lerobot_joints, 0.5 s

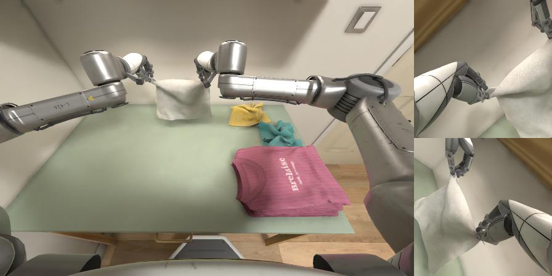R joints 78 43 -70 111 28 -62 53, 723 11 1031, 50 -1 -87, 68 62 39, 0, tips 17 44 135, 25 56 136, 3 54 135, -11 51 131. L joints 58 69 -55 120 23 -59 67, 724 249 1031, 50 0 -86, -85 18 -49, 0, tips 18 -49 134, 24 -67 134, 7 -63 137, -11 -60 131. Torso joints 631. Base. Head 0 49. Camera 134 1 1327, 66 0 -76, 0 -100 0
{"right_j1.pos": 78.0, "right_j2.pos": 42.9, "right_j3.pos": -69.9, "right_j4.pos": 110.7, "right_j5.pos": 28.1, "right_j6.pos": -62.3, "right_j7.pos": 53.1, "right_grip.pos": 0, "right_thumb_x.pos": 17.4, "right_thumb_y.pos": 44.0, "right_thumb_z.pos": 134.6, "right_index_x.pos": 25.1, "right_index_y.pos": 56.4, "right_index_z.pos": 136.3, "right_middle_x.pos": 3.5, "right_middle_y.pos": 53.9, "right_middle_z.pos": 135.3, "right_ring_x.pos": -11.3, "right_ring_y.pos": 51.1, "right_ring_z.pos": 131.2, "left_j1.pos": 57.5, "left_j2.pos": 68.6, "left_j3.pos": -55.1, "left_j4.pos": 119.9, "left_j5.pos": 23.2, "left_j6.pos": -58.9, "left_j7.pos": 67.4, "left_grip.pos": 0, "left_thumb_x.pos": 18.3, "left_thumb_y.pos": -49.2, "left_thumb_z.pos": 134.0, "left_index_x.pos": 24.5, "left_index_y.pos": -67.4, "left_index_z.pos": 134.3, "left_middle_x.pos": 6.8, "left_middle_y.pos": -62.6, "left_middle_z.pos": 136.7, "left_ring_x.pos": -11.2, "left_ring_y.pos": -59.5, "left_ring_z.pos": 131.3, "t1.pos": 631.5, "forward.pos": 0.0, "left.pos": 0.0, "turn_left.pos": 0.0, "pan.pos": 0.0, "tilt.pos": 48.8}

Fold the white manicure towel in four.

{"right_j1.pos": 77.9, "right_j2.pos": 42.9, "right_j3.pos": -69.8, "right_j4.pos": 110.8, "right_j5.pos": 28.0, "right_j6.pos": -62.5, "right_j7.pos": 53.2, "right_grip.pos": 0, "right_thumb_x.pos": 22.3, "right_thumb_y.pos": 80.2, "right_thumb_z.pos": 115.9, "right_index_x.pos": 20.2, "right_index_y.pos": 34.5, "right_index_z.pos": 126.0, "right_middle_x.pos": 5.2, "right_middle_y.pos": 43.0, "right_middle_z.pos": 129.2, "right_ring_x.pos": -11.3, "right_ring_y.pos": 51.9, "right_ring_z.pos": 131.3, "left_j1.pos": 57.5, "left_j2.pos": 68.6, "left_j3.pos": -55.1, "left_j4.pos": 119.9, "left_j5.pos": 23.2, "left_j6.pos": -58.9, "left_j7.pos": 67.5, "left_grip.pos": 0, "left_thumb_x.pos": 22.1, "left_thumb_y.pos": -81.6, "left_thumb_z.pos": 116.1, "left_index_x.pos": 22.6, "left_index_y.pos": -51.9, "left_index_z.pos": 128.6, "left_middle_x.pos": 5.8, "left_middle_y.pos": -47.3, "left_middle_z.pos": 129.6, "left_ring_x.pos": -11.2, "left_ring_y.pos": -60.3, "left_ring_z.pos": 131.3, "t1.pos": 631.5, "forward.pos": 0.1, "left.pos": 0.1, "turn_left.pos": 0.0, "pan.pos": -0.2, "tilt.pos": 48.8}
